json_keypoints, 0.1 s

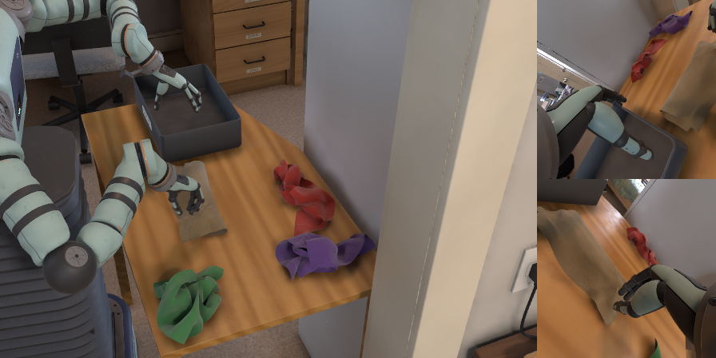R 416 -176 867, -5 -1 -100, 96 27 -5, 11, tips 13 27 105, 18 51 106, 4 52 106. L 433 98 963, 0 0 -100, -97 25 0, 81, tips 13 11 103, 18 -89 104, 3 -89 105. Base. Camera 367 -1332 1877, 16 76 -63, 98 -20 0
{"right": {"points": [422.1, -175.3, 986.4, 400.4, -180.3, 867.5, 430.6, -171.8, 865.8], "thumb": [12.5, 27.4, 104.8], "index": [17.7, 51.3, 105.8], "middle": [3.6, 51.5, 105.5]}, "left": {"points": [433.1, 98.0, 1082.6, 384.7, 110.3, 962.5, 482.2, 85.7, 962.8], "thumb": [12.7, 11.0, 102.9], "index": [17.9, -88.9, 104.3], "middle": [3.2, -89.3, 105.3]}, "base": [0.0, 0.0, 0.000]}

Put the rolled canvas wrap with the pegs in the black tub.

{"right": {"points": [434.1, -162.2, 989.4, 411.8, -167.6, 870.1, 448.5, -157.3, 868.9], "thumb": [12.5, 22.7, 104.7], "index": [17.7, 55.6, 105.7], "middle": [3.7, 55.3, 105.5]}, "left": {"points": [435.6, 86.2, 1073.9, 386.8, 97.3, 953.8, 484.8, 74.9, 954.0], "thumb": [12.8, 10.9, 102.9], "index": [17.8, -88.9, 104.6], "middle": [3.2, -89.4, 105.2]}}
